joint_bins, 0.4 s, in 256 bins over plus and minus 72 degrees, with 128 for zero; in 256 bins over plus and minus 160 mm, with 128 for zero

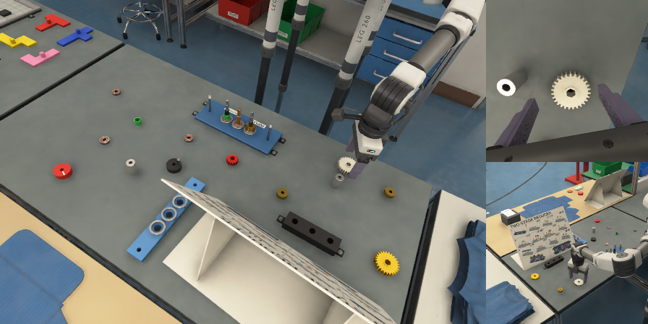R joints -105 97 108 120 93 70 53, 517 306 38, 1 -1 -100, -92 -39 -1, 82. Torso joints 671. Base. Camera 1132 273 662, -56 -26 -79, -52 85 9

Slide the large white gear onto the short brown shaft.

128 125 131 129 133 127 129 163 127 128 128 128
